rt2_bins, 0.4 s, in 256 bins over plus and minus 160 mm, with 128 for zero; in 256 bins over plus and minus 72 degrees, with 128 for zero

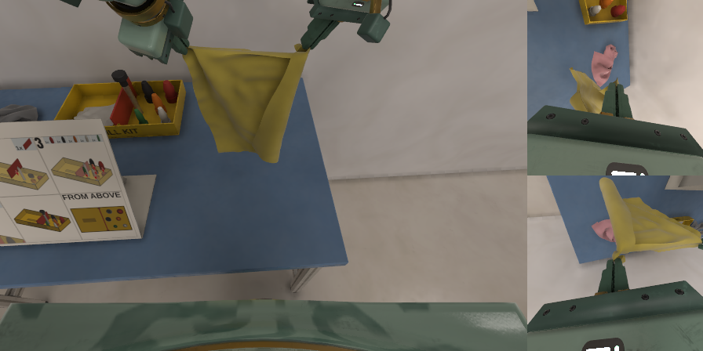R 540 -83 367, 37 38 -85, -35 90 25, 2. L 522 142 370, 62 -2 -78, 75 -30 60, 2. Base. Head 0 57. Camera 111 0 593, 54 0 -84, 0 -100 0

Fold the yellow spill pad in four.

0 128 128 128 128 128 128 255 128 128 128 128 128 128 255 128 128 128 128 128
